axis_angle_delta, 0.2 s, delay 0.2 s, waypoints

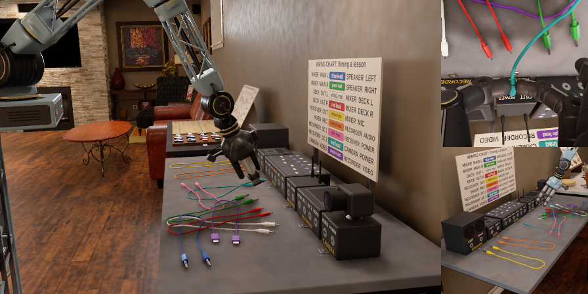R 749 -243 103, 43 4 -90, 14 98 11, 4, tips 0 -16 158, 30 94 177, 0 11 161, -30 94 177. Camera 285 -1398 469, 29 94 -20, 95 -30 -3

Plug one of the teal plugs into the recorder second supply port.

position: -1.4 -7.6 0.0; rotation: 0.49 -0.05 0.87 0.6; gripper: 0.0; thumb: 0.0 1.0 -0.6; index: 0.0 0.0 0.0; middle: 0.0 -1.6 -1.0; ring: 0.0 0.0 0.0
